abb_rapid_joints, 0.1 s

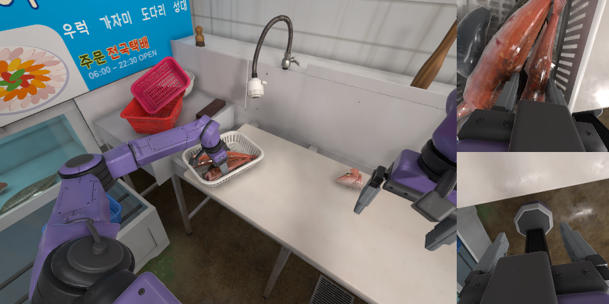R joints 140 26 66 100 101 103 -150, 429 -59 429, 0 0 -100, 0 -100 0, 94. L joints 49 70 126 91 51 87 153, 550 420 152, 23 -7 -97, -32 -95 -1, 48. Torso joints 733. Camera 116 51 750, 59 45 -67, 61 -79 0
T_ROB_R: MoveAbsJ [139.7,25.5,66.2,99.7,101.0,103.3,-149.6], vmax, fine, tool0;
T_ROB_R: g_MoveTo 94.0;
T_ROB_L: MoveAbsJ [49.4,69.8,125.7,91.5,51.5,87.0,153.5], vmax, fine, tool0;
T_ROB_L: g_MoveTo 47.7;
Set_torso [733.4];

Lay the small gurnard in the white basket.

T_ROB_L: MoveAbsJ [49.9,70.3,125.9,92.0,51.6,87.8,153.3], vmax, fine, tool0;
